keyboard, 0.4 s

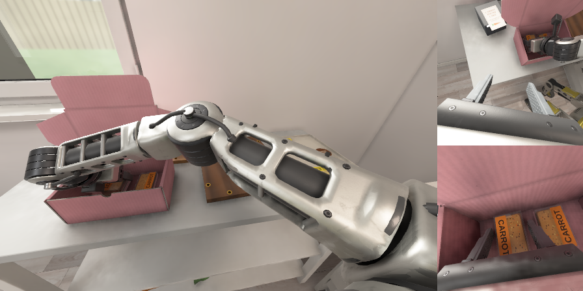R -328 340 341, -9 78 62, 99 0 15, 69. L -500 116 127, 16 87 47, 95 0 -31, 70. Base. Head -26 32. Camera 1228, 0 53 85, 100 0 0

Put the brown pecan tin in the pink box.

R> d3 r34 s3
